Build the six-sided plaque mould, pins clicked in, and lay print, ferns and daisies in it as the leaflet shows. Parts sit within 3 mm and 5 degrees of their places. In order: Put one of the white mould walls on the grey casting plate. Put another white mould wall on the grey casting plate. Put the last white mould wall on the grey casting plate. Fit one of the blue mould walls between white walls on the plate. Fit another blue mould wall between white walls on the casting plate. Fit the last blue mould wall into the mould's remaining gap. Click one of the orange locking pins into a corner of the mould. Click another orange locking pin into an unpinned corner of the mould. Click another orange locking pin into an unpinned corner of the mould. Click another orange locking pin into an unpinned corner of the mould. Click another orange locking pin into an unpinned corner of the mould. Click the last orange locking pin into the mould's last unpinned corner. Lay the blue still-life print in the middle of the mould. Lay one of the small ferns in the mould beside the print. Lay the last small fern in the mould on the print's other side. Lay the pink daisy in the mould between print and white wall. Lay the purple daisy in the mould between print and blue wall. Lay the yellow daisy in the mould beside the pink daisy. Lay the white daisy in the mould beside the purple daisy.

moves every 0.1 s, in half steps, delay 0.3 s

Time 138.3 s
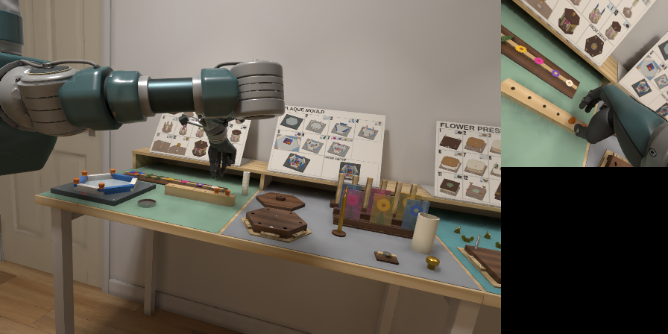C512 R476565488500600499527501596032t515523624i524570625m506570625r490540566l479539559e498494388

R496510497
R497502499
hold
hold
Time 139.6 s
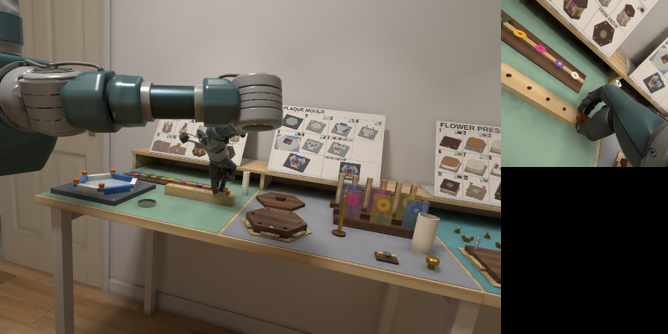C512 R476572488500600500528500596017t515530624i524561625m506563625r490540566l479539559e498498390

Rt500499500i500499500m500496500
Rm501496500
Rm501495500
R497498499t500502500i499498499m501500500
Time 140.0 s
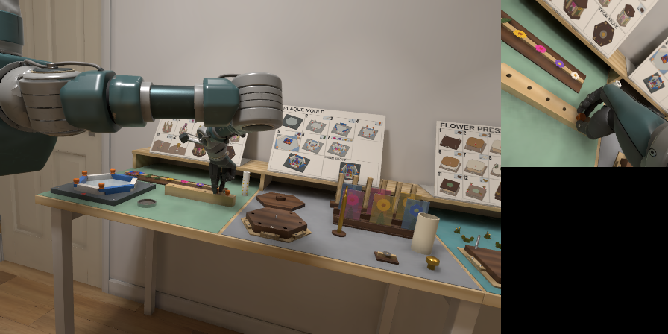C512 R476571488500600500528500596012t515531625i524558626m506558625r490540566l479539559e498498390

R496490497t501512497i499493498m499497498r500500499l500500499
R496478497t502521494i498490497m499493496r500500497l501500497
R497456499t502522492i498489496m499492495
R494438501t502520493i497489496m499491496r500500497
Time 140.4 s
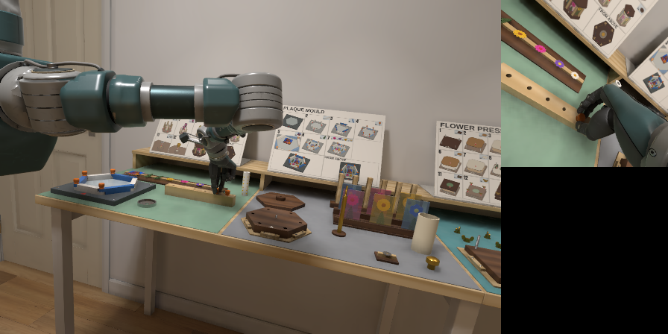C512 R476570488500600500528500596010t515532624i524557626m506556625r490540566l478539559e498498390

R479428503i497488496r500500497l501501498e496468497
R461428507r500500497l501501498
R431446518r500500497l500500498
R402470527500500500500i498488495r500500497l500500498
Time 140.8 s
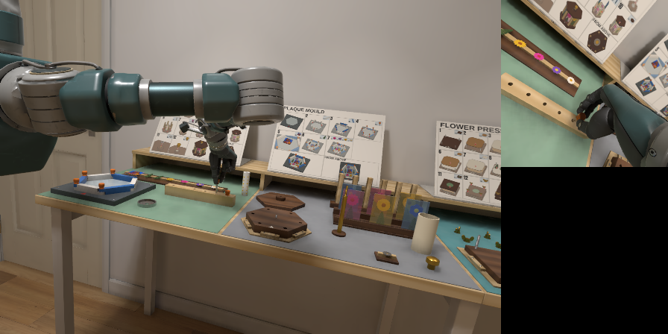C512 R475560488500600500528500596008t515534624i524557626m505556625r490540562l479539556e498494389

R383490534
R374496534r500501497l500501498e470478594
R372500533t503522492i496487495m500490495e460478601
R370498534t503524490i496486494m500489494e452482603
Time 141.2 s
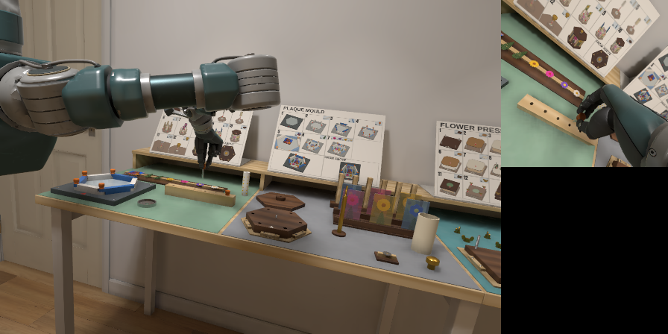C512 R457552493500600500528500596007t514533624i525556626m505555625r491540559l479540553e495488401

R370500534t504527489i496485494m500488494r499501499l500501499e440488606
R372500533i496484493e433490601
R373500532t503523491i496485494m500490495r499501499e426492595
R380506531t502520493i497487495m500491496r500501499l500501499
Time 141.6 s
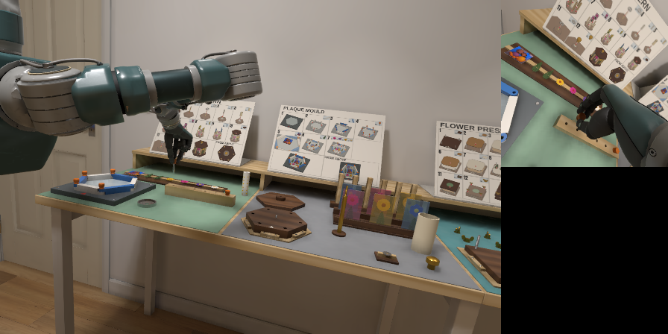C512 R427552501500600500528500596007t515534624i524556626m506555625r490541557l479541552e484484423

R399522526t502519493i498487495m500492496r500502499
R425538518m499492496
R460542510
R484536503
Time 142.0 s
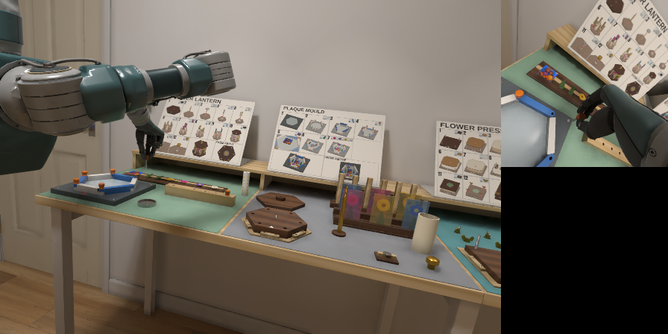C512 R406554507501600500528500596008t515533624i524557626m507555625r490542556l478542551e468484442

R496520500
R497506499
hold
hold
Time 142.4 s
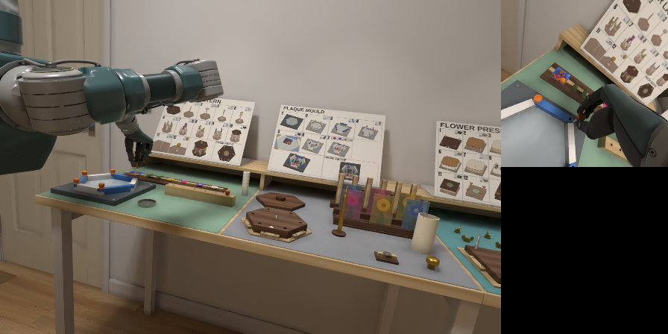C512 R401561508500600500528500596007t515534624i524557626m506555625r490543556l478542551e464488447

R498502501504500503500t501518494
R497504504509500505500
R496508502510500506500
R496510502
R497510499
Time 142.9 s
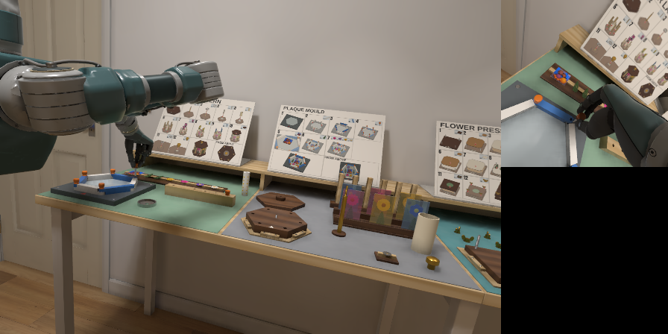C512 R400562509498600504528497596008t515533624i524556626m506555625r490543556l478542551e465489446

R497510499
R497512499
R499512498
R498512496
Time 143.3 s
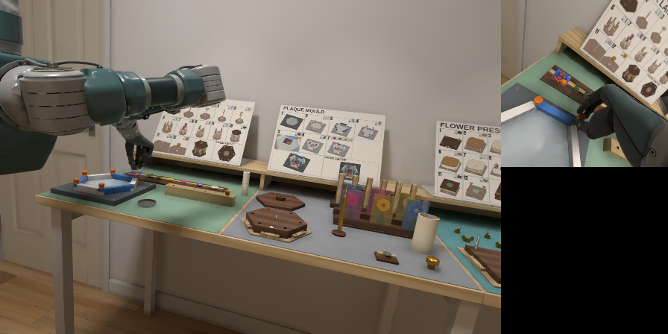C512 R400564509497600505528496596008t515533624i524556626m506555625r490543556l478542551e466491446

R496512497
R495512498
R497514499t501522492i497486494
R497516499t501524490i497485493m500491495
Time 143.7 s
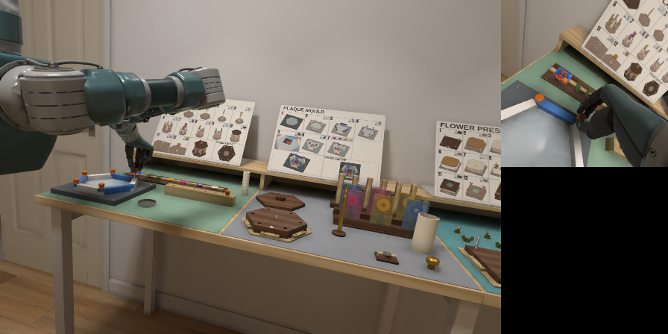C512 R400566509497600505528496596007t515533624i524556626m506555625r490543556l478542551e466492447

R497514499t502527489i497484493m500489494
R497514499
R497516499
R497518499m498488494
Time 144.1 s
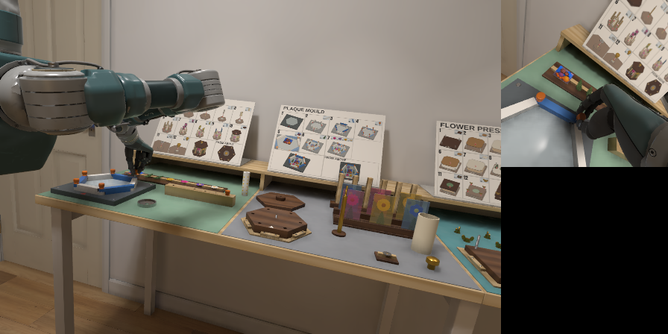C512 R400568509497600506528496596007t514534624i525555625m507555625r490543556l478542551e465494447

R496518497
R496520497
R497518499
R497518499
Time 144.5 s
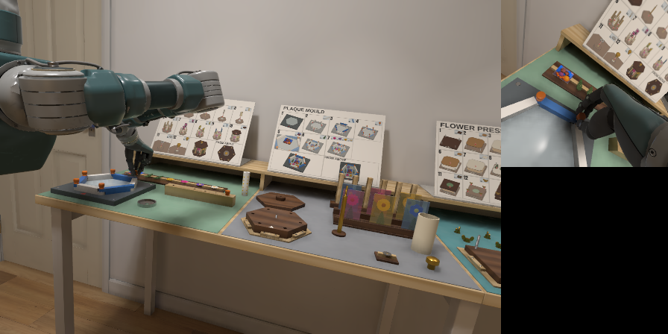C512 R400570509497600505528496596006t514534624i526555625m507555625r490543556l478542551e465495447

R497514499t505526490
hold
hold
Rt504519493i496490496m499491496
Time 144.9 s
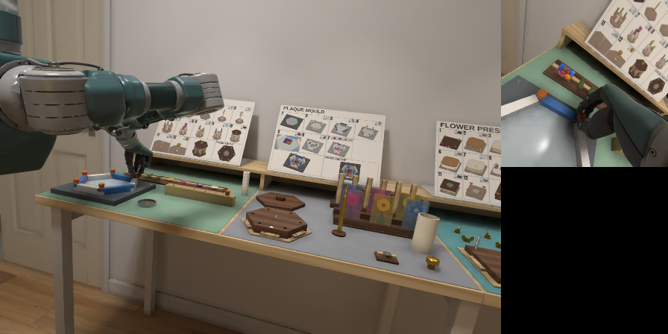C512 R400571509497600506528496596006t513534624i526555625m507555625r490543556l478542551e465496448

R497510499t501506499i499497499m500497499
R499508498t500499500i500501500m500501500
R499504498t500499500m500501500
R497492499t500498500i500502500m500502500
R499474498t500498500i500502500m500502500
R501438497t500494500i501509500m500508500r500499502l500499501
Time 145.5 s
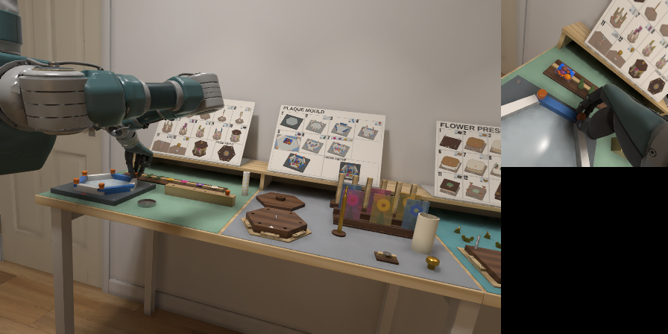C512 R400571509497600505528496596010t514532624i526557626m506557625r490543556l478542551e465496448

R507412492t501489500i500513500m500513500r500498504l500499503
R532414487t501492500i499511500m500511500r500499503l501498506
R564436480499500498500t501497500i497506500r500499506l501499504
R598466473l500499502
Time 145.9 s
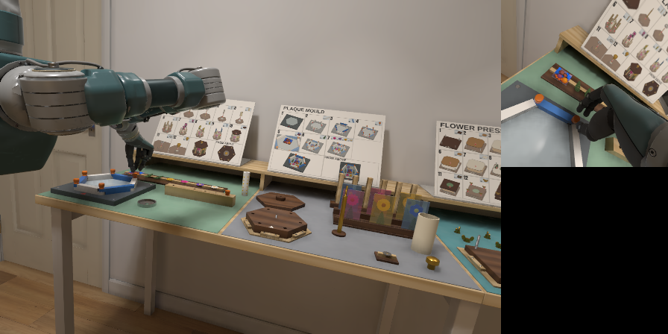C512 R402558509497600505528496596028t514524624i526567626m507567625r490541558l478541553e467489445

R619486465497500499500r500500504l501498503e576492408
R629498463r500500502e575500397
R629500463496500497500r500500502
R628502461l500500501
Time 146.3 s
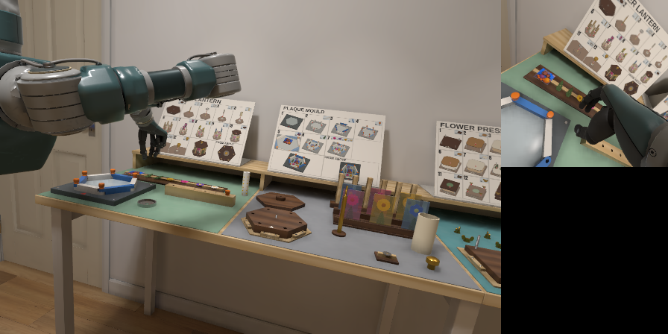C512 R420552504497600504528496596033t514523624i524570626m507571625r490541563l478540556e480484429

R629500463r500500502
R630500462497500499500l500501501
R630500462496500497500e530518397
R629500463e519514406
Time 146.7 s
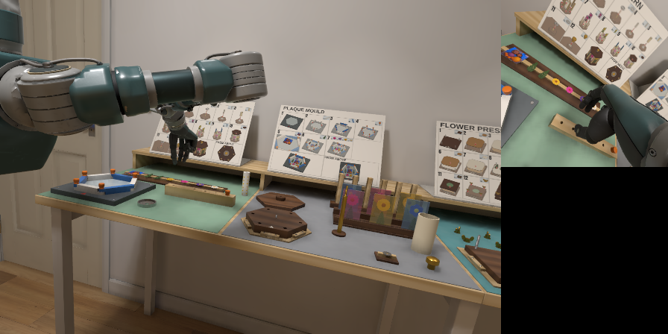C512 R451552495498600503528498596033t514523624i524570626m507571625r490541566l479538559e493487407

R620506464496500497500
R599530470r500499500
R572556479
R539578488
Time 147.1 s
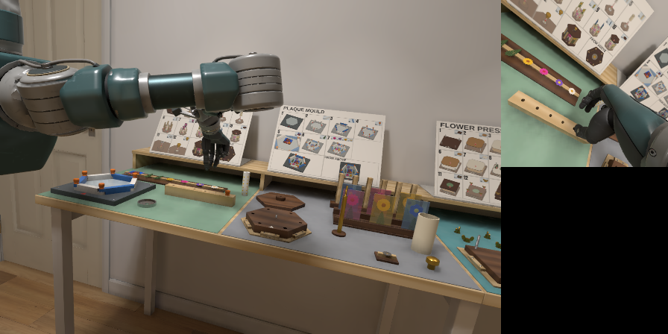C512 R478553487499600501528500596033t514523624i524570626m507571625r490541566l479539559e498490387

R513582496
R500564500
R497536499
R496514497
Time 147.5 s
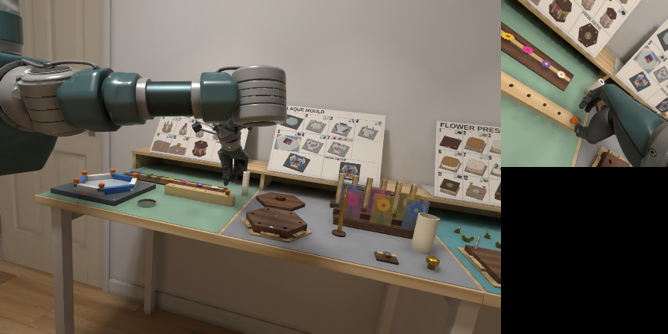C512 R485567485499600500527500596033t514523624i524570626m507571625r490540566l479539559e499497383

hold
hold
hold
R498496501t501504501i500494500m500496501
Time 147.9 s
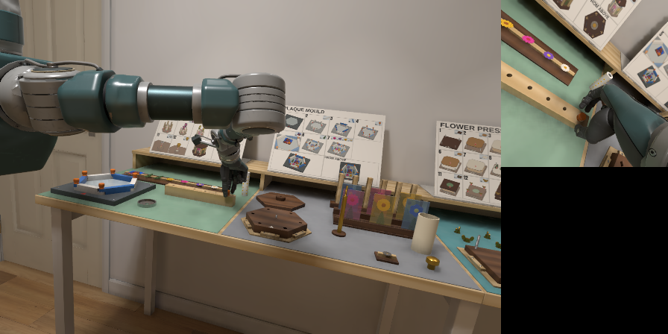C512 R485572485500600500528500596033t514523624i524570626m507571625r490540566l479539559e499499384

R498494501499500498500
Rt500505500i500494500m500495500
Rt500506500i500494500m500494500
Rt500506500i500494500m500494500
Rt500505500i500494500m500495500
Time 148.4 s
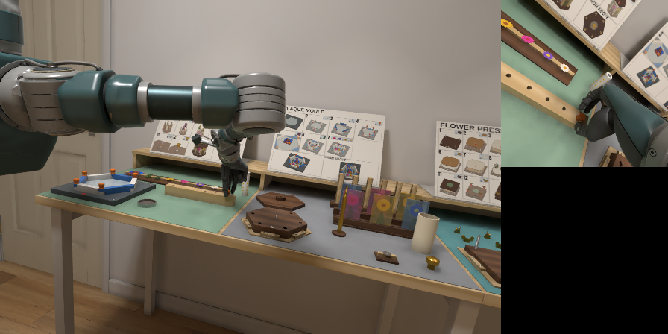C512 R486571485500600500528500596023t515527625i524564626m507566626r490540566l479539559e499499384

Rt500506500i500494500m500494500
Rt500501500i500498500m500494500
Rt500501499m500494499
Rt500505499i499496499m500499499
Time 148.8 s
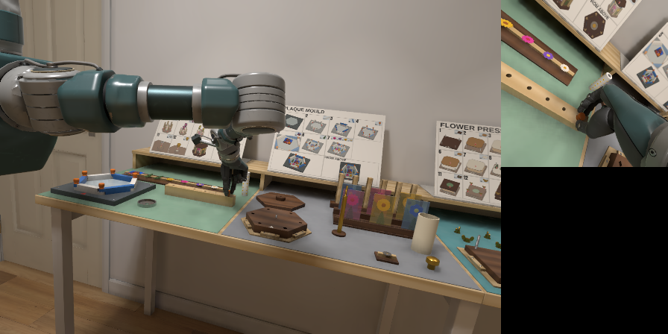C512 R486571485500600500528500596012t515532625i524559626m507559626r490540566l479539559e499499384

Rt501516495i498491497m499496497r500501498l500500499
Rt502525492i498488496m499492496r500500497l500500497
R497498499t503524491i498487495m499491495r500500497l501500497
R497490499m500490496r500500497
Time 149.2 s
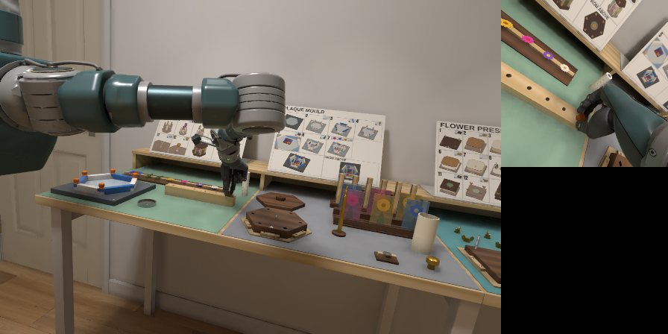C512 R486571485500600500528500596010t514533625i524558626m506557625r490540566l479539559e499499384

R496478500i497487495r500500497l501501498
R496456500r500500497l500500498e498478492
R493436499t503521492r500500497l500500498
R479426499500502500500r500500497l500500498
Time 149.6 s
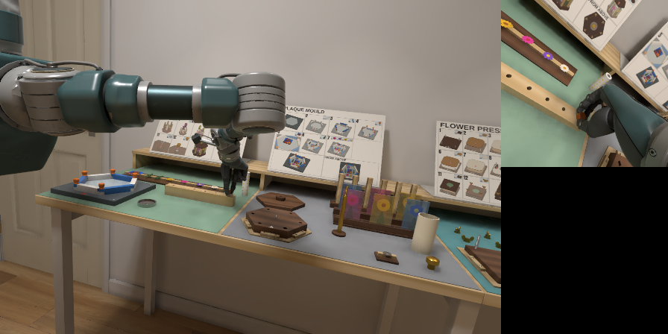C512 R485569485500600500527500596007t514535624i525557626m507557625r490540562l479540556e499498384

R460430499500506500500
R427448500500514500500r500501497l500501498
R396470501500520500500
R377490502498522501500t504524491i496486494m499489494
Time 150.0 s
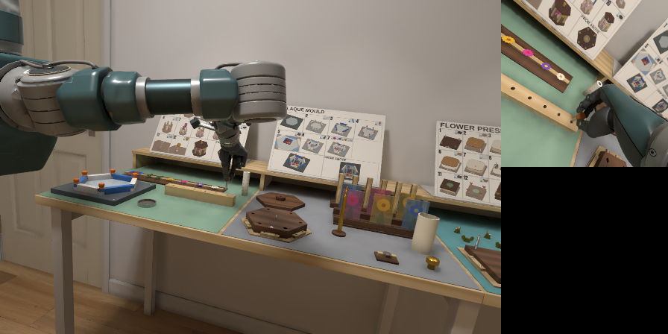C512 R480554485500600500531500595007t514535624i525557626m507557625r490540559l479540553e498493383

R368496501498524501500t504526490i496484494m498488494r499501499l500501499e478470593
R365500500500524500500t505529488i495483493m498487493e467466607
R365500500500524500500r499502499l500501499
R364500499500526500500
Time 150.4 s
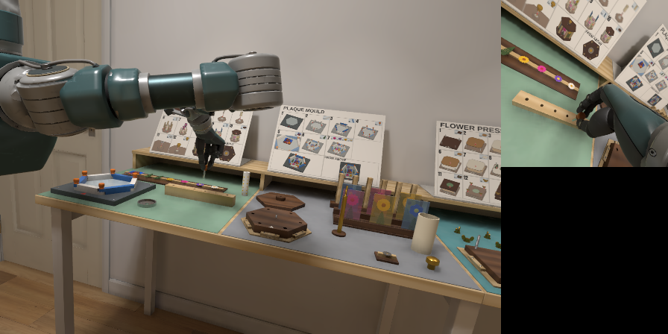C512 R455552485500600500546500589007t515535624i525557626m506556625r490541557l478541552e496487397

R364500499500526500500i497482492m500489494
R365502500500524500500
R371506500498524501500e405490617
R394522497499520503500t503528488e412502593
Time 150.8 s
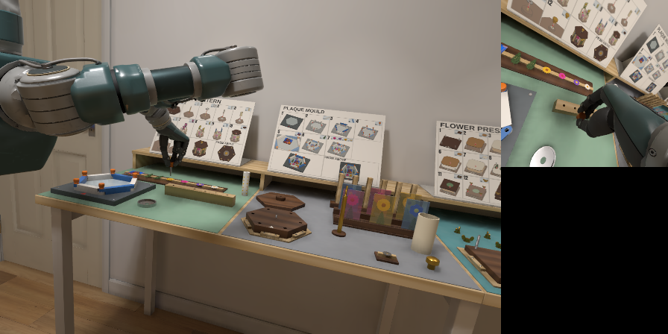C512 R430552485501600500560500580007t516535625i523558626m505555625r490543556l478542551e484482423

R421536498501514502500e431516569
R457542498500508500500e461528543
R482538500e484526523
R496522500e497514508
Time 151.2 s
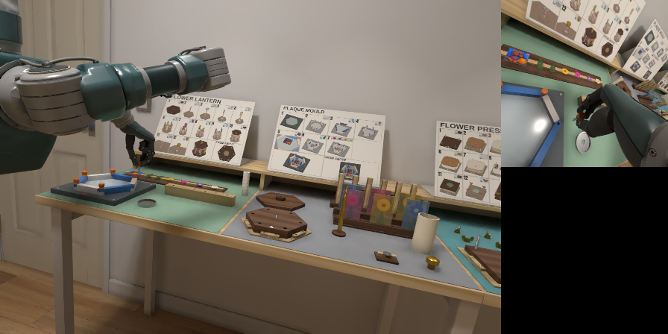C512 R407557485500600500571500571006t516535625i524558626m505555624r490543556l478542551e466482444

Rt502529487m500490495
hold
hold
R497500499
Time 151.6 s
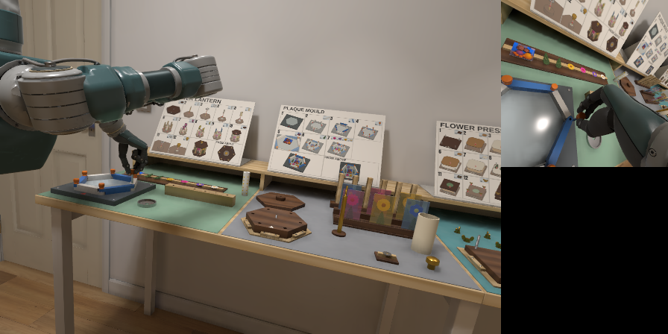C512 R406561485500600500571500570006t515535624i524558626m505555625r490543556l478542551e463485447

R496502502505500502500
R493506503510500502500
R495508503
R496510500
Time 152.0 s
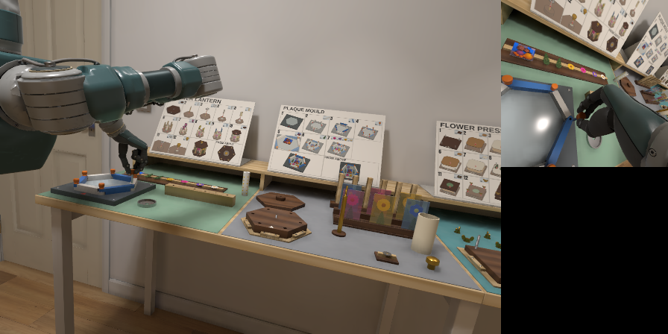C512 R406562486499600502571499570006t515535624i524558626m505555625r490543556l478542551e463485447

R497512499
R497512499t502528488i496482492
R500510500
R499510498
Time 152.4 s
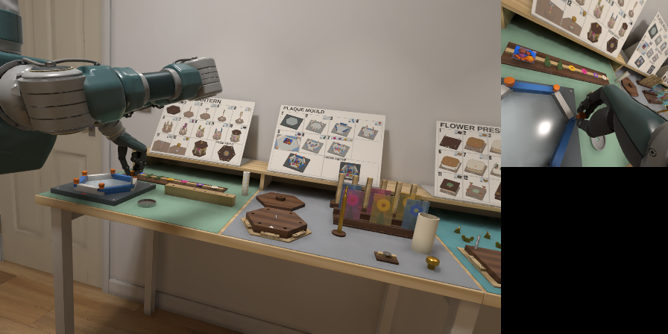C512 R406564486499600504571498570006t515535624i524558626m505555625r490543556l478542551e463487447

R497512499
R496512500
R497514499
R497516499
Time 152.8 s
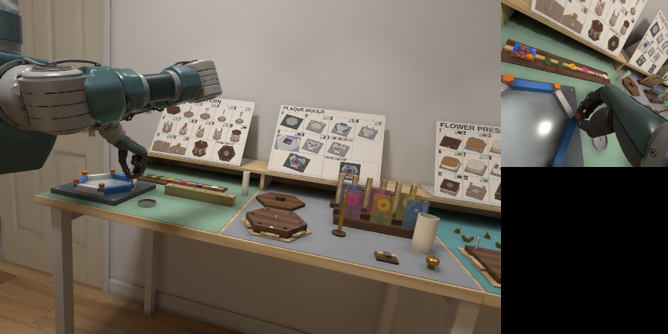C512 R406566486499600504571498570006t514535624i525557626m505556625r490543556l478542551e463488448

R497516499
R497512499
R497514499
R497516499
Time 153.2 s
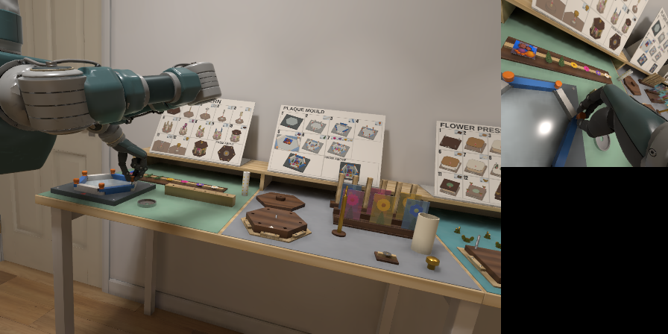C512 R406568486499600504571498570006t514535624i525557626m505556625r490543556l478542551e462490448

R497518499
R497518499
R497516499
R497516499
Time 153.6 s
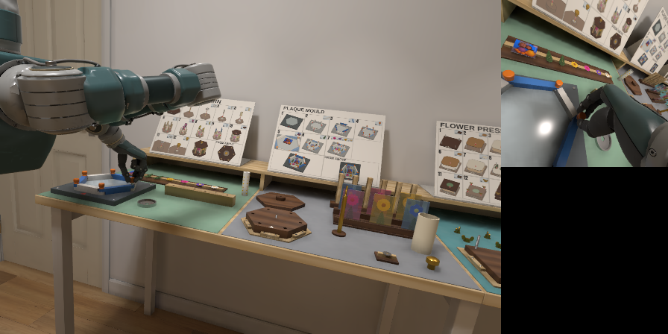C512 R406570486499600504571498570006t514535624i525557626m505556625r490543556l478542551e462491449

R497514499
hold
hold
Rt502516494i497490496m500494497
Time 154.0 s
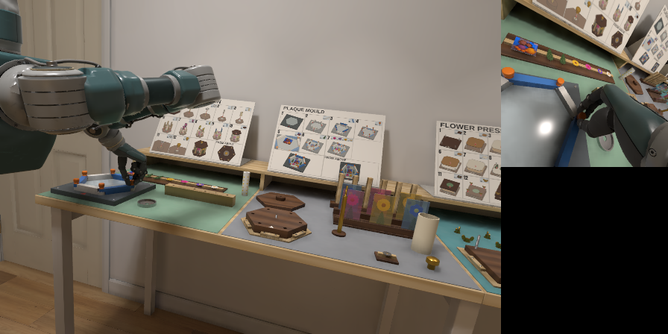C512 R406571486499600504571498570006t513535624i525557626m505556625r490543556l478542551e462492449

R497508499t500502500i500499500m500499500
Rt500499500i500501500m500501500
R498504496t500499500i500502500m500502500
R498490496t500499500i500502500m500502500
R496478497t500498500i500502500m500503500
R497478499t501493499i500508499m500508500r500498502l500499501
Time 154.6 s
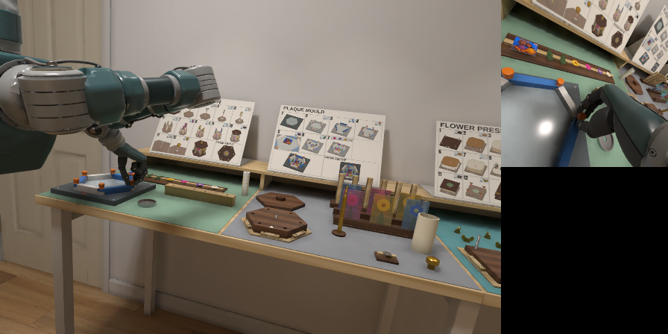C512 R406571486499600504571498570010t513533625i525559626m505557625r490543556l478542551e462491449

Rt501490499i499510499m501511500r500498506l501498505
Rt501493500r500500505l500499504
Ri499504500r500500503l501498504
Rr500500502l500500502
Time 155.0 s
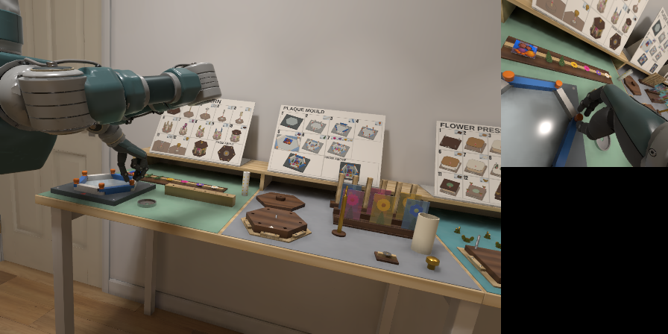C512 R406568486499600504571498570027t514525624i524567625m506567625r490541560l478540554e463489448

Rt500497501i499505502m500496498r500500502
Rt500486502i497517503m499484487r500500502l500500501
Rt501475501i495525501m499474468r500500502l501500501
Rt501471498i493528497m500481462r500500502l501500502
Rt501477497i494520496m501491469r500500502
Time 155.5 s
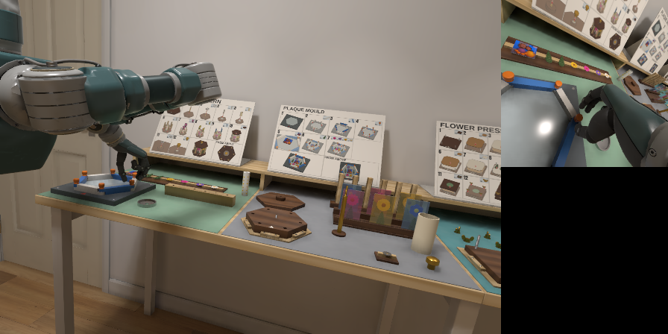C512 R406568486499600504571498570035t514520625i523576627m506563621r490541563l478540557e463489448

Rm501499480l500500502
Rr500499501
Rm500500495
Rt500499500
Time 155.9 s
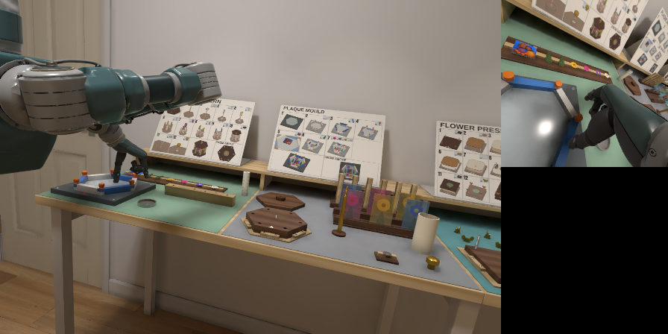C512 R406568486499600504571498570068t515491624i516604625m506544582r490541565l479540559e463489448

hold
R497492499t500509501i500495501
R497478499t500513501i500490501
R497468499t500514501i500488500
R496464497
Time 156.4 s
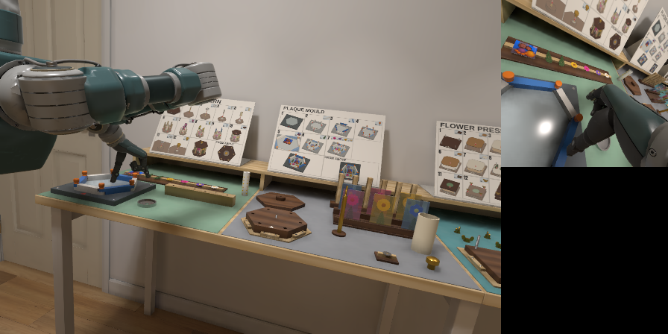C512 R406567486499600504571498570069t515489623i515602625m506544575r490540566l478539560e463489448

R497470499t500504499i500492491
R497484499t500501497i500493490
Rt500505493i500496492
Rt500506491i500497492
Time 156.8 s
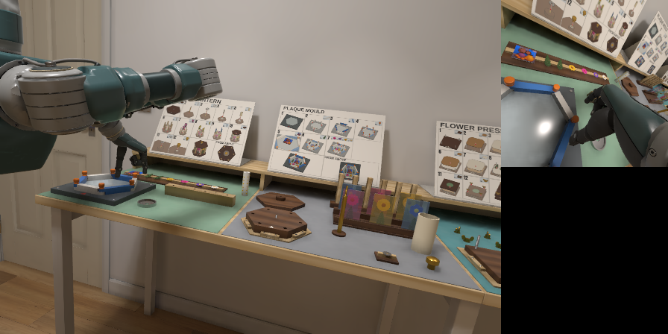C512 R406561486499600504571498570048t515504625i515588624m506544575r490540566l478539560e463485447

R497500499t500503493
Rt500504491
Rt500503499i500497500m500500499 B499503502
Rt500501497i500499500 B497513510
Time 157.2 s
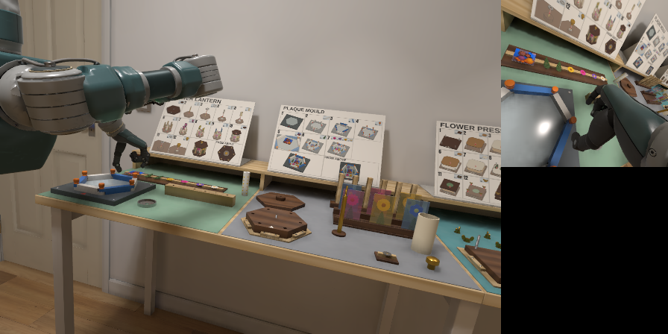C512 R406560486499600504571498570038t516509617i515581612m506544575r490540566l478539560e463485447

Rt500501497 B493528522
Ri500501500 B489542534
B486551541
B486554544
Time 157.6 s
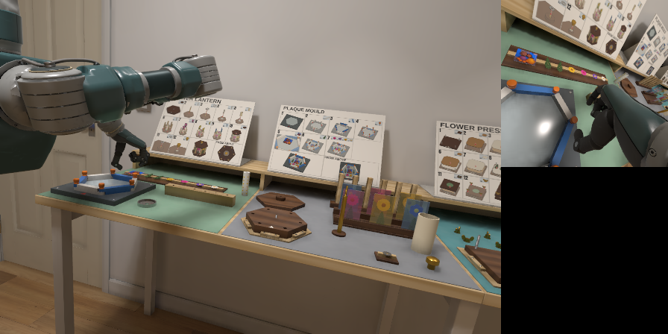C512 R399560488498600504569498572035t516512612i515580611m506544574r490540566l478539560e456485450

B487551541
B489542534
B492529523
B496513511
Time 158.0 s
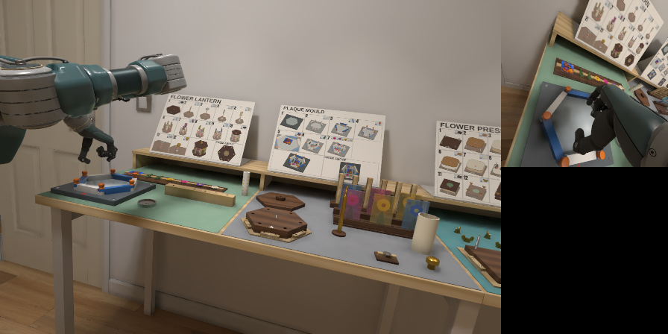C512 R362560495499600504560498580035t516513610i515580611m506544574r490540566l478539560e425485465

hold
hold
hold
hold
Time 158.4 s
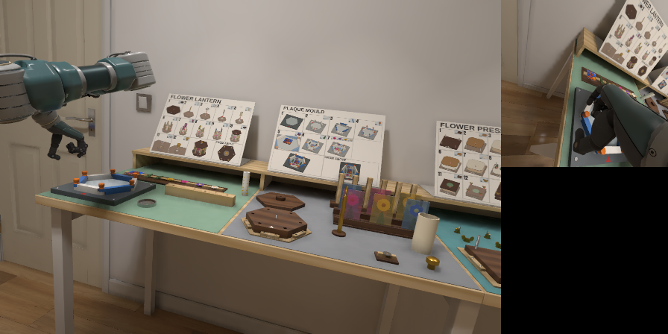C512 R349560496499600504556498582035t516513610i515580611m506544574r490540566l478539560e414485468

hold
hold
hold
hold
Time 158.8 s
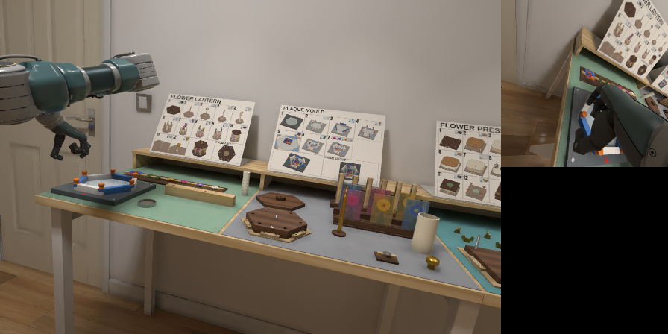C512 R351560496498600504557498582035t516513610i515580611m506544574r490540566l478539560e415485468

R507498510501508502500
R518496524501520502500
R539494548502538504500
R552494566505552506500
